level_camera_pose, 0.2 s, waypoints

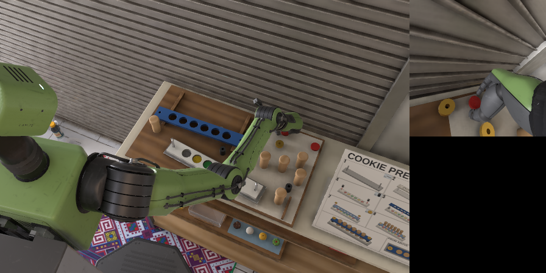R 246 1183 749, -2 99 10, 94 -1 34, 25, tips 15 19 125, 15 74 125, 6 44 74, -10 40 66. Base. Camera 1210, -4 85 52, 100 4 0
R562796437498599510594499534025t500500500i500500500m500500500r500500500 B500500500

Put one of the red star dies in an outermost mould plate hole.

R561797437497599510594499535025
